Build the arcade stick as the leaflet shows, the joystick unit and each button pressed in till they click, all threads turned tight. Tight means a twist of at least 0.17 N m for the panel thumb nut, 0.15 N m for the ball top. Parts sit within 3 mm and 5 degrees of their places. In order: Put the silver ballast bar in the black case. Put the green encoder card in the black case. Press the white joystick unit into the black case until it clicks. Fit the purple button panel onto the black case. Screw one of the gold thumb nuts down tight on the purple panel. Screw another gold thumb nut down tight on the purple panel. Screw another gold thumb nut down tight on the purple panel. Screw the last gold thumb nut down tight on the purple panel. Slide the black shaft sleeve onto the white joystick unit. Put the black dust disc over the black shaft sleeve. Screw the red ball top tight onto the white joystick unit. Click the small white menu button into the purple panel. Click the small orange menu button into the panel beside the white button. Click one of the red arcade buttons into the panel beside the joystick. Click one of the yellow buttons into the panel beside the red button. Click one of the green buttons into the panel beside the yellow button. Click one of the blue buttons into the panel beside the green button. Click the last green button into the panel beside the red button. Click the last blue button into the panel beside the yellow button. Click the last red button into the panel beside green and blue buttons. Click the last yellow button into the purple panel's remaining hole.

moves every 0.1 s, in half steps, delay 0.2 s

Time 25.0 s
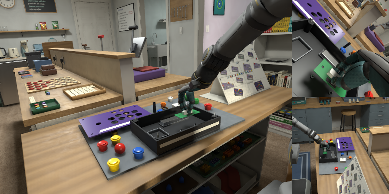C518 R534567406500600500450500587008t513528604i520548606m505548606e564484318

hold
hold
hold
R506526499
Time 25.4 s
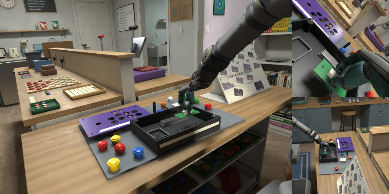C518 R534567406500600499450500587008t513528604i520548606m505548606e564484318

R512548496
R512562496
R508560497
R504544499
hold
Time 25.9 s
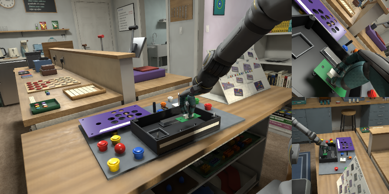C518 R535572406500600499450500587008t513528604i520548606m505548606e565485321

hold
hold
hold
hold
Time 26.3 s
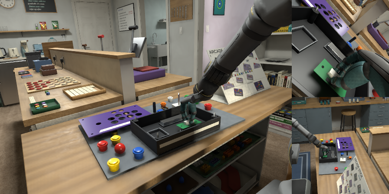C518 R535577406500600499450500587008t513528604i520548606m505548606e565485323

hold
R498504500
hold
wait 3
R500504500504498501500
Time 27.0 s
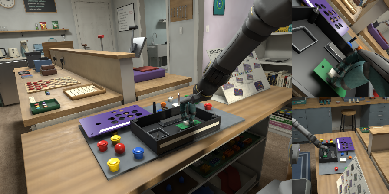C518 R535577406500600499450500587008t513528604i520548606m505548606e565485323

R500508502509498503500
R502516502
R504522501
R504522499
hold
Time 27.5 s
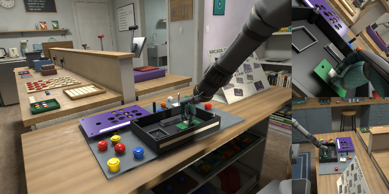C518 R535578406499600502449497586008t513528604i520548606m505548606e566485324

Rt500511497i500494498
hold
hold
R500508500
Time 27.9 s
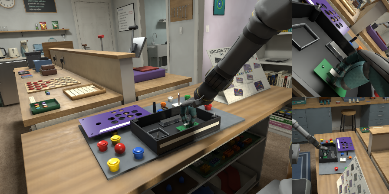C518 R535580406499600503449497586008t513528605i520548606m505548606e567486325

R500512502t500509497i499496498m500496498
Rt500503499i500499499m500499499
Rt500499500i500501500m500501500
Rt500499500i500501500
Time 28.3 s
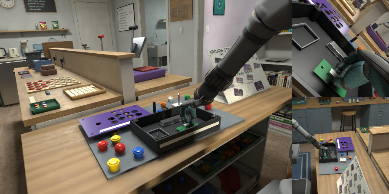C518 R535581406499600503449497586008t513528605i521548606m505548606e567486326

Rt500498500i500502500m500502500
Rt500498500i500503500m500503500
Rt500495500i500507500m500506500
Ri499507500m500507500
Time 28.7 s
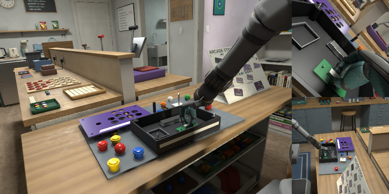C518 R535581406499600503449497586012t513526605i521550606m505550606e567486326

Rt500497500m500505500
Ri499502500
hold
hold
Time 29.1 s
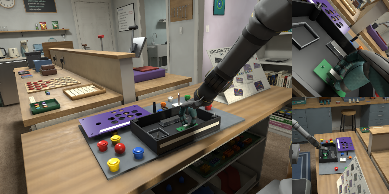C518 R535581406499600503449497586023t512521605i520557606m505557606e567486326

Rt500501500
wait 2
R500476500t500495500i500504500m500504500
R499450506t500489500i500510500m500510500
R495426531500502500500t500484500i500515500m500515500
R491422560498506500500t500482500i500518500m500518500
R488432593498508498500
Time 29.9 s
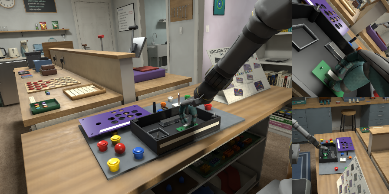C518 R535576407499600503449496586035t512516605i520563606m505563606e565485322

R485446612498510498500t500492499
R483456624498510498500
R481460628500510498500
R481462628500510500500
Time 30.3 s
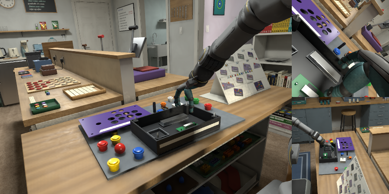C518 R533565420499600502452498588065t512501605i520578606m505578606e563488330

R481464626500508500500
R480470622500508500500
R483480610500508500500
R486504581
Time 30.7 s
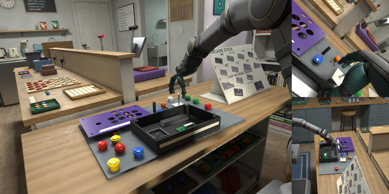C518 R530559440500600501457499590066t512500604i520578606m505579606e559497345

R492526552500506500500
R496530525
hold
hold
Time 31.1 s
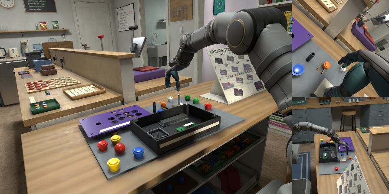C518 R528559453500600500460500592066t512500604i520578606m505579606e556507354

hold
hold
hold
R523496505500502500500
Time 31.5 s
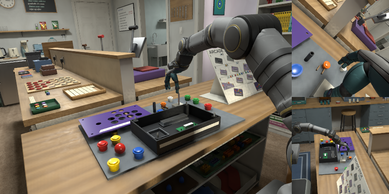C518 R527561454500600500461500592066t512500604i520578606m505579606e556507354

R542490508500504500500
R548496509
R539506506500504500500
R525512504
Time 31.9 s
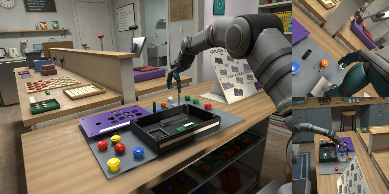C518 R531560454500600500462500592066t512500604i520578606m505579606e557507354

hold
hold
hold
hold
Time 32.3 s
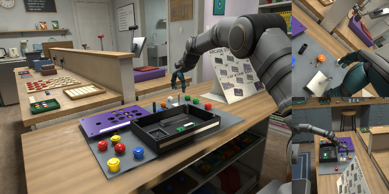C518 R535561455500600500463500593066t512500604i520578606m505579606e559507355

R500522498
R500544498
R500566498
R502576498
R502578500
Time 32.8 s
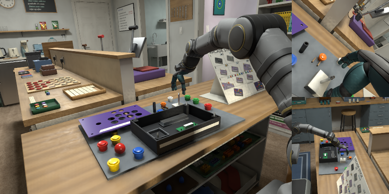C518 R535565455500600500463500593066t512500604i520578606m505579606e559507355

R500574500t500505500i500499499m500498499
R500562500t500510500i500494499m500492499
R500550500t500514501i500489500m500488500
R500532500t500512500i500487500m500488500
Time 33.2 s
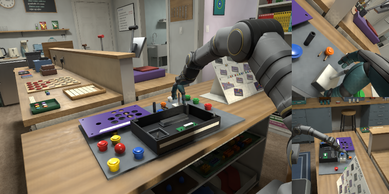C518 R535577455500600500463500593060t512504604i520576605m505576605e559510357

Rt500504500i500497500m500499500
Rt501507500m500499500
Rt501508500
Rt501510499i500497500m500496499
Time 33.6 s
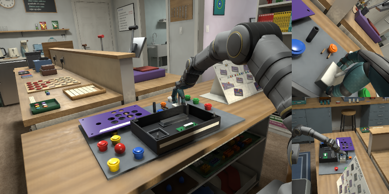C518 R535579455500600500463500593050t512508604i520571605m505571605e559511358

Rt501511499i500496500
Rt501512499i499495500m500495499
Rt501513499i499494500m500494499
Rt501514499
Rt501515498i500493500m500493499
hold
Rt501517498i500492500m500492499
R500490500
R500464498t501519498i499491500m499491499
R494430489500498500500t501520497
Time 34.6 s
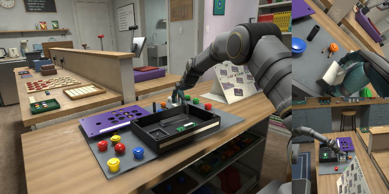C518 R535580455500600500463500593049t513509604i520571605m506571605e559511358

R485396470500496500500t501521497i499490499m499490498
R470394440500494500500t502522496i499489499m500489498
R455416406500492500500
R443452377500490500500t502524496i499488499m500488498
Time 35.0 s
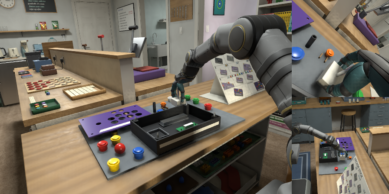C518 R533567451500600500462500592049t512510604i520571605m505571605e559504353

R434482360500490500500t502525495
R431500353498490500500
R428508351498490500500t502527494i499486498m500487497
R428512351498490500500t502528494m500486497
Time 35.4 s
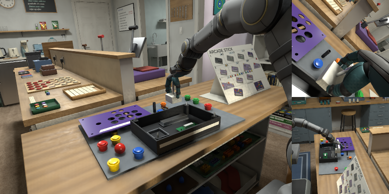C518 R525561434500600501458499591048t513510605i520571605m505571605e558494341

R428512351498490500500t502529493i499485498
R432524361498492500500
R441540378498492500500t502531492i499484498m499485496
R455558408t502532491m499484496
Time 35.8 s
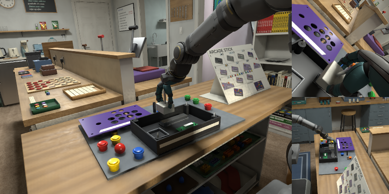C518 R513563408500600501452499588048t513510604i520571605m506571605e558485322

R473564441500494500500t503533491i499483498
R485556470
Rt503535490i498482498m500483496
R497518496498498500500
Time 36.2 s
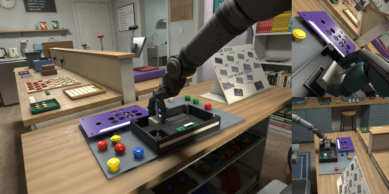C518 R507571396500600501450499587048t513510604i520571605m505571605e558485318

Rt503537488i498481497m499482495
hold
Rt504538488i499480497m499481495
hold
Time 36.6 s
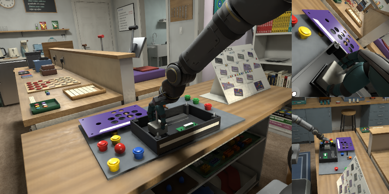C518 R506573396500600500449500586048t512511604i520571605m505571605e557485319

R500504502
R500510502
R500516500
R500520500
R500518500
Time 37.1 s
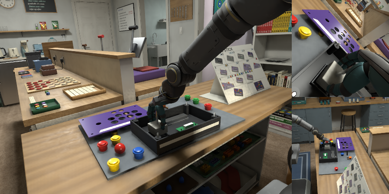C518 R506574396500600500449500586048t513511605i520571605m505571605e557485320

R500514502
hold
hold
hold
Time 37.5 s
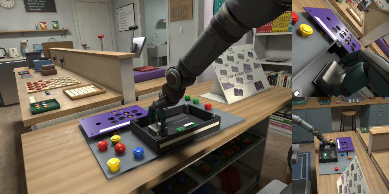C518 R506576396500600500449500586048t513510605i520571605m505571605e556485321

hold
R500512500
R500520500
R500528500
R500530500
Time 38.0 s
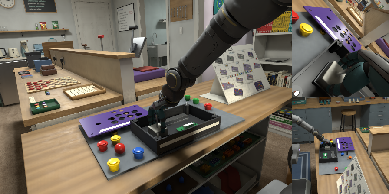C518 R506578396500600500449500586048t513511605i520571605m505571605e556486321

hold
R502528500
hold
hold
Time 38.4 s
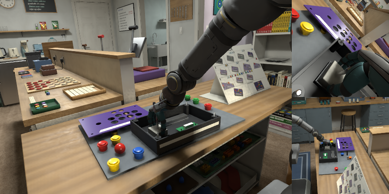C518 R506578396499600501449499586048t512510604i520570605m505570605e555486322

hold
R500516500t501521496i499490499m500491498
R500506500t500501500i500500501m500500501
Rt500499500i500501500m500501500
Rt500499500i500502500m500502500
R502504500t500499500i500502500m500502500
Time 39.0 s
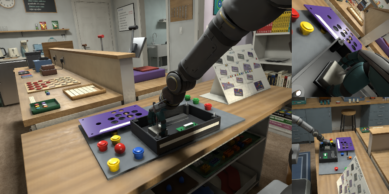C518 R506579396500600500449500586051t512508604i520572606m505572605e555486322

R502502500t500498500i500502500m500502500
Rt501491500i500508500m500508501
Rt501493500i500507500m500508500
R500502500t500495500i500504500m500505500
Rt500499500i500499500m501500500
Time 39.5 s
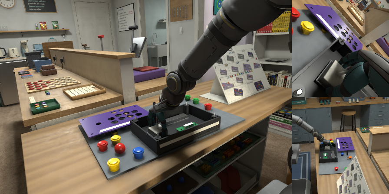C518 R507579396500600500449500586062t513503604i520577606m505577605e555486322

R500492500t500501500i500497500m500497500
R500476502
R500454502i500499500m500498500
R500438502
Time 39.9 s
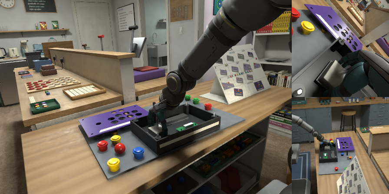C518 R507578396500600500449500586065t513500604i520578606m505578605e556486321

R500436500
R500446500
R500464500
R500480500
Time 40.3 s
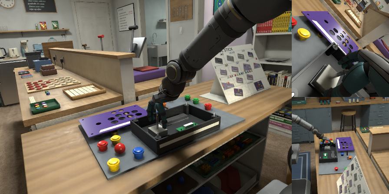C518 R506569396500600500449500586064t513501604i520577606m505577605e559484317

hold
hold
R500502502
hold
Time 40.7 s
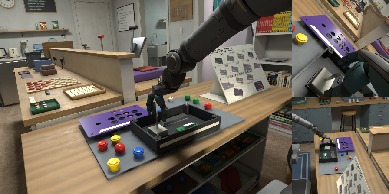C518 R506565396500600500449500586064t513501604i520577606m505577605e559484315

hold
Rt500499500i499502500m500495499
Rt500495500i497506500m499478492
Rt500491500i495509499m499466477
Rt500490499i494509498m500467464
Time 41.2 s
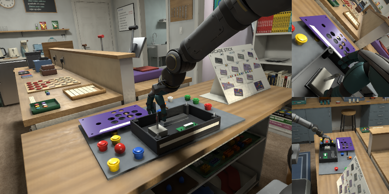C518 R506565396500600500449500586063t513500604i519580606m505570603e559484316

Ri498506499m499480466
Ri498504499m500492483
Ri498501500m501498494
Rm501500496
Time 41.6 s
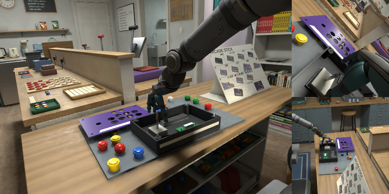C518 R506565396500600500449500586060t513490604i515589604m505537566e559484316

R498500502t500502501i498497501
R493480507502506500500t500508501i499492501
R482462517502514500500t500511501i500489501
R458466541502524500500t500511501i500489501
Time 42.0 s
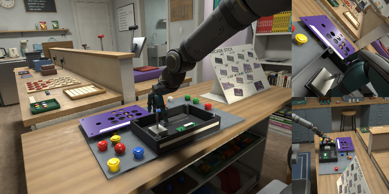C518 R506564396500600500450500586057t513492604i513586605m505537562e559484316

R431484565502532500500t500509500i500488500
R410506585502538500500t500506499i500490500
R399520594504542501500t500503498i500496500
R396526597504542501500t500507499i500497500
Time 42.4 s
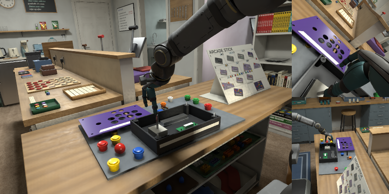C518 R499560402500600501460500592038t513504606i513573606m505537562e556485319

R396530597506542501500t500507500i501490499m500500499
R398534597506542501500t500501500i500498500m500499500
R405540590506540501500t500502500i500498500
R427552566504532501500i500504500m500500501
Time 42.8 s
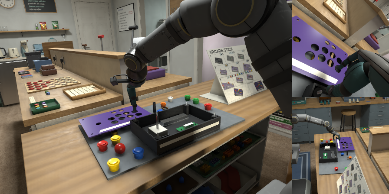C518 R481564419501600502485498599027t513510604i513564605m506537562e537498335

R454558542504522501500i500502500
R477546520
hold
hold
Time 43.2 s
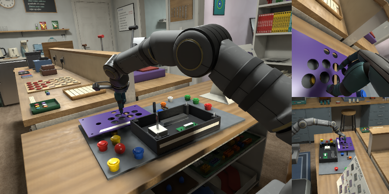C518 R472572428501600504500496600028t513511604i513567605m505537563e526513342

hold
hold
B501501500
B505505500
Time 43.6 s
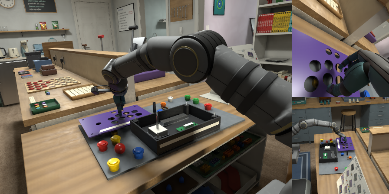C518 R471573428501600504500496600028t513511604i513567605m505537563e525514342

B510512500
B513514500
B509510500
hold
